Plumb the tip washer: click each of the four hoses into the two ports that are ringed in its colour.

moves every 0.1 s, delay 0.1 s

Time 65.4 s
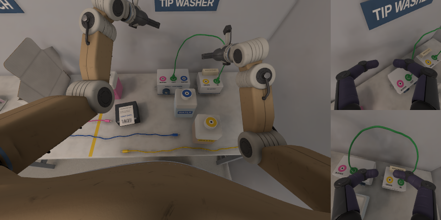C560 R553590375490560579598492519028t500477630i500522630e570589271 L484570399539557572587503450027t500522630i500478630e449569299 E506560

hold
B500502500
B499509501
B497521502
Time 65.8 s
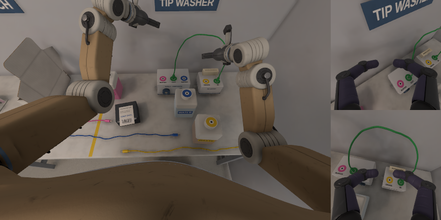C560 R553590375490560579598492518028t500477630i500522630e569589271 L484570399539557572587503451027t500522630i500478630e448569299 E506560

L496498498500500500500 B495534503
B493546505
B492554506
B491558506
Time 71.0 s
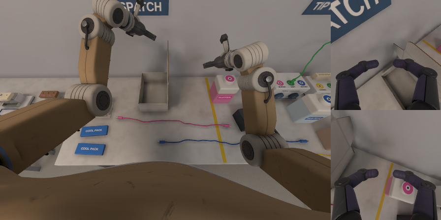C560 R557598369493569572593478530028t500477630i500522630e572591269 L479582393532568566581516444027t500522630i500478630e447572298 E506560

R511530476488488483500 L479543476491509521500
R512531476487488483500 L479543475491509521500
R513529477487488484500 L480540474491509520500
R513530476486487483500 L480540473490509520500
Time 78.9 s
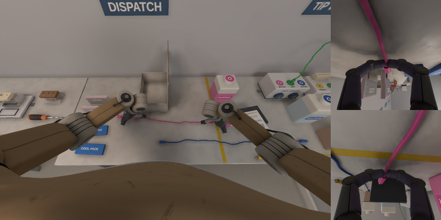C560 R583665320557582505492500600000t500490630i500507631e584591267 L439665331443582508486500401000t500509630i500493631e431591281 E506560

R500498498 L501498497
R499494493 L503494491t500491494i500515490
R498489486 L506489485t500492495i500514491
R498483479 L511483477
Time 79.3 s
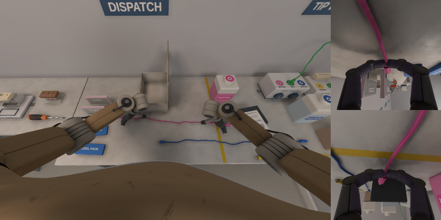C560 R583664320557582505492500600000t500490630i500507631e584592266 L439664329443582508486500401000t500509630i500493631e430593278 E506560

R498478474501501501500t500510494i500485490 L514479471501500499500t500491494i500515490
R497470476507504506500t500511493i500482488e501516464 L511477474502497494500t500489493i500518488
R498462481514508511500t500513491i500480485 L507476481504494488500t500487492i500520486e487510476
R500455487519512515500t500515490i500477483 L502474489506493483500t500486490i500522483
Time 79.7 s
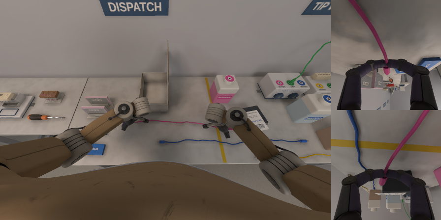C560 R582655311553584507494495600000t500490630i500507631e586598253 L444656320446584509487502401000t500509630i500493630e427598269 E506560

R501450490522515518500t500516488i500475480 L499471494508492479500t500484488i500525480
R500451492523518519500t500518487i500473477 L497470496510492478500t500483487i500527478
R500455493522520519500 L497469497510492479500
R498462494519523519500 L498468497510492481500
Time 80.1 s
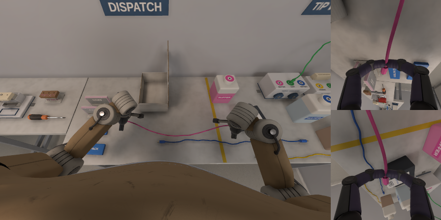C560 R582636307534591525519468593000t500491629i500507631e583603235 L446645317471595514500515401000t500508629i500493630e421602256 E506560

R497470494516524520500 L500468497510493482500
R494479495513526521500e470501489 L501470495510493483500
R492487494509526520500e471500493 L502473493508493485500
R490493494505524518500 L504477492506494488500
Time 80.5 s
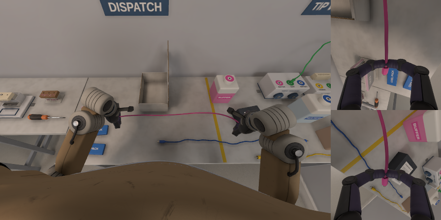C560 R579623305516591538564461566000t500491629i500507631e568604226 L446631316497596528518528406000t500508629i500493630e428604241 E506560

R488497494502521516500t500514490i500477482 L506481491505494490500
R489499493500516513500t500511493i500481487 L507486490503496492500t500484488i500525480
R489499493499513511500t500508495i500486491 L508489490501497493500t500487491i500521485
R491499493499510508500 L507492492500498495500t500491494i500516490
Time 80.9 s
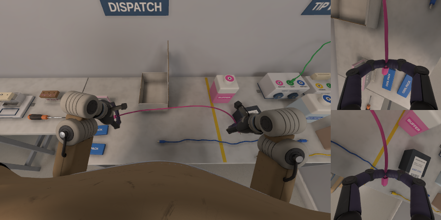C560 R575622303507593537585475546000t500491629i500507631e562604226 L449624313508594533528530409000t500508629i500493630e432604237 E506560

R493498495499506505500 L505494494500498497500t500492495i500514492
R496498497500503503500 L503496496
Li500514491
hold
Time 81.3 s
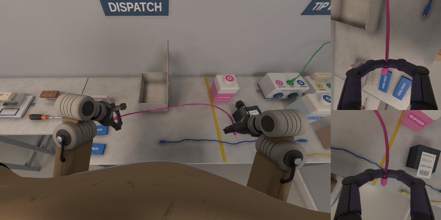C560 R572622301502593536592484537000t500490630i500507631e559603225 L451622310512593534532529410000t500509630i500493631e434604235 E506560

L500499499
hold
hold
hold
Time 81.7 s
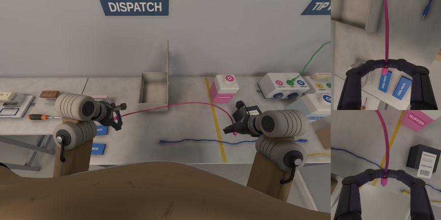C560 R572622301502593536592484537000t500490630i500507631e559603225 L451622310512593534532529410000t500509630i500493631e434604235 E506560

R501500499 L501500499
hold
L500499499
hold
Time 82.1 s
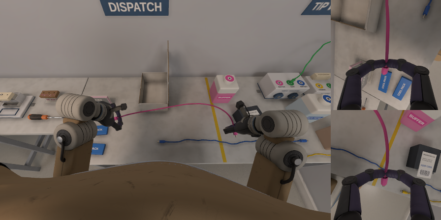C560 R572622301502593536592484537000t500490630i500507631e559603225 L451622310512593534532529410000t500509630i500493631e434604235 E506560

hold
hold
hold
hold
Re510501500
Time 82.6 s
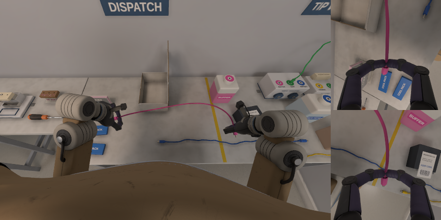C560 R572622301502593536592484537000t500490630i500507631e559603225 L451622310512593534532529410000t500509630i500493631e434604235 E506560

hold
hold
hold
hold
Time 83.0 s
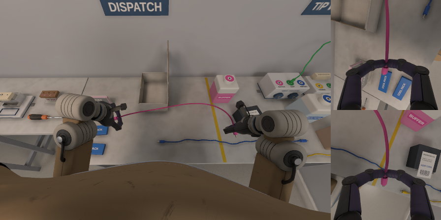C560 R572622301502593536592484537000t500490630i500507631e561604225 L451622310512593534532529410000t500509630i500493631e434604235 E506560

hold
B499499502
B498497504
B498496505
B497495506
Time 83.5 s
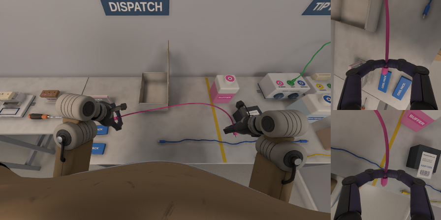C560 R572622301502593536592484537000t500490630i500507631e562604224 L451622310512593534532529410000t500509630i500493631e435604234 E506560

B496494508
B496493509
B496492510
B495491511
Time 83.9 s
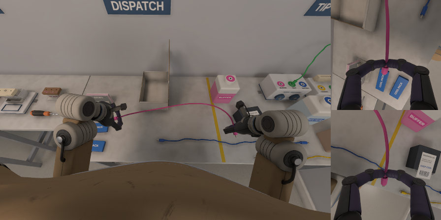C560 R572622301502593536592484537000t500490630i500507631e561604225 L451622310512593534532529410000t500509630i500493631e434604235 E506560

B495491512
B495491512
B495490512
B495490511
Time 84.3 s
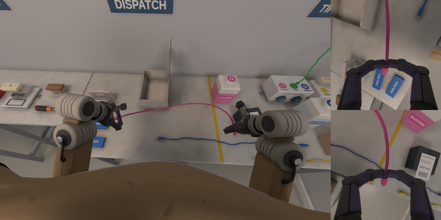C560 R572622301502593536592484537000t500490630i500507631e562604224 L451622310512593534532529410000t500509630i500493631e435604234 E506560

B495491511
B495492510
B495493509
B496494508
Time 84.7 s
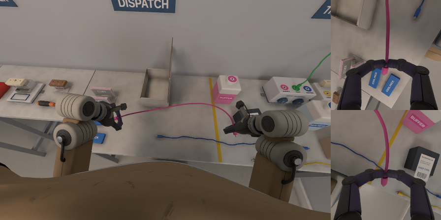C560 R572622301502593536592484537000t500490630i500507631e561604225 L451622310512593534532529410000t500509630i500493631e434604235 E506560

B497495507
B498496505
B499497503
B499499502
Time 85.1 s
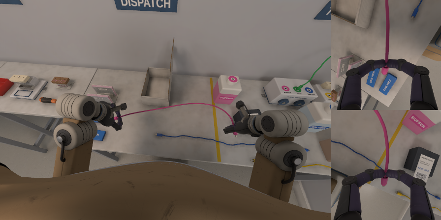C560 R572622301502593536592484537000t500490630i500507631e561604225 L451622311512593534532529410000t500509630i500493631e434604235 E506560

B500499501
B500499501
B499497502
B498496502
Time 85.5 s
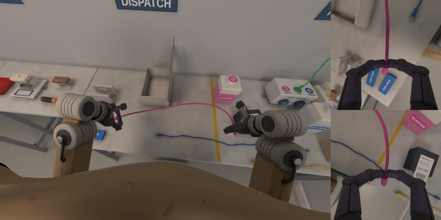C560 R572622301502593536592484537000t500490630i500507631e561604225 L451622311512593534532529410000t500509630i500493631e434604235 E506560

B498494503
B498493504
B497492504
B497491504
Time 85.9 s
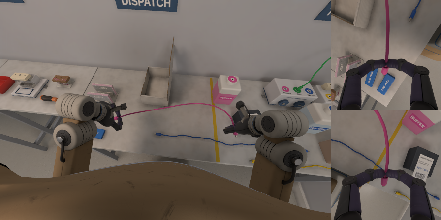C560 R572622301502593536592484537000t500490630i500507631e561604225 L451622310512593534532529410000t500509630i500493631e434604235 E506560

B497491505
B496490506
B496490506
B496490505
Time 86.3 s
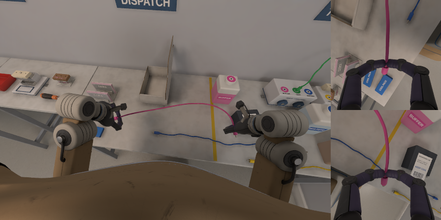C560 R572622301502593536592484537000t500490630i500507631e561604224 L451622310512593534532529410000t500509630i500493631e434604235 E506560

B497490505
B497491505
B497491505
B497492505
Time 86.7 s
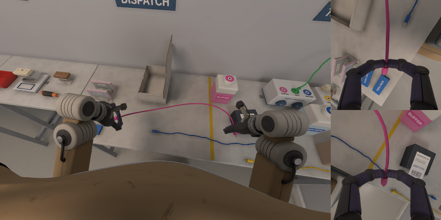C560 R572622301502593536592484537000t500490630i500507631e561604225 L451622311512593534532529410000t500509630i500493631e434604235 E506560

B498493504
B498495503
B498496502
B499497501
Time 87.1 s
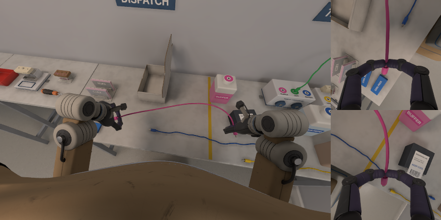C560 R572622301502593536592484537000t500490630i500507631e561604225 L451622311512593534532529410000t500509630i500493631e434604235 E506560

hold
B499498501
B499497502
B499497502
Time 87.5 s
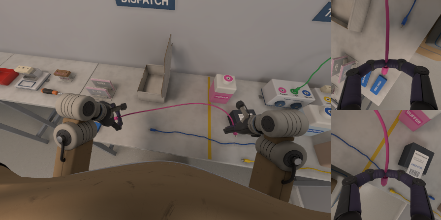C560 R572622301502593536592484537000t500490630i500507631e561604224 L451622310512593534532529410000t500509630i500493631e434604235 E506560

B499498501
B499498500
B500497500
B500496500
